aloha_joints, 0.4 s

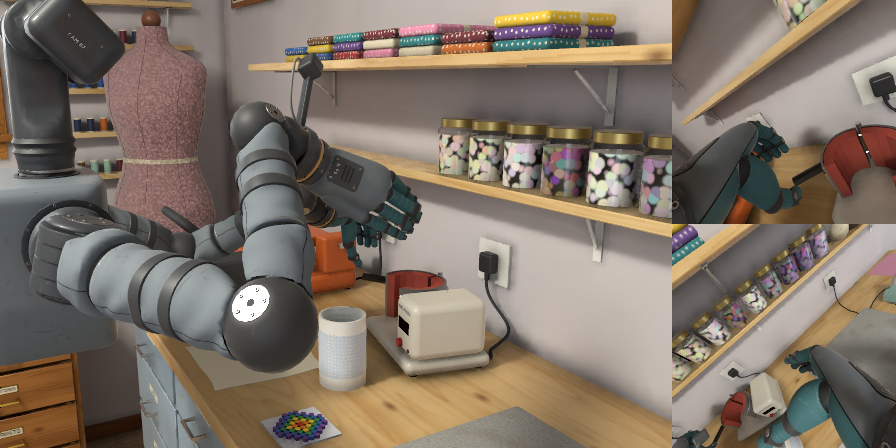R joints 76 66 -34 135 -114 91 -46, 444 -177 347, 58 67 -47, 65 -72 -23, 96, tips 15 -12 123, 21 106 124, 4 106 125, -13 107 122, -28 104 102. L joints 57 18 -41 86 -4 -86 62, 637 162 164, 41 9 -91, -78 -48 -40, 49, tips 15 -15 124, 21 -79 125, 4 -79 125, -12 -80 122, -27 -82 109. Torso joints 755. Camera -17 -911 508, 47 85 -22, 88 -48 0
[0.991, 0.312, -0.710, 1.504, -0.064, -1.508, 1.088, 0.51, 0.015, -0.015, 0.124, 0.021, -0.079, 0.125, 0.004, -0.079, 0.125, -0.012, -0.080, 0.122, -0.027, -0.082, 0.109, 1.319, 1.157, -0.587, 2.352, -1.981, 1.587, -0.808, 1.00, 0.015, -0.012, 0.123, 0.021, 0.106, 0.124, 0.004, 0.106, 0.125, -0.013, 0.107, 0.122, -0.028, 0.104, 0.102, 0.755]

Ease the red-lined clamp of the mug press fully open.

[0.981, 0.309, -0.712, 1.469, -0.071, -1.469, 1.096, 0.46, 0.015, -0.019, 0.124, 0.021, -0.075, 0.125, 0.004, -0.075, 0.125, -0.012, -0.076, 0.122, -0.027, -0.078, 0.109, 1.319, 1.157, -0.588, 2.351, -1.981, 1.587, -0.808, 1.00, 0.015, -0.012, 0.123, 0.021, 0.106, 0.124, 0.004, 0.106, 0.125, -0.013, 0.107, 0.122, -0.028, 0.104, 0.102, 0.755]
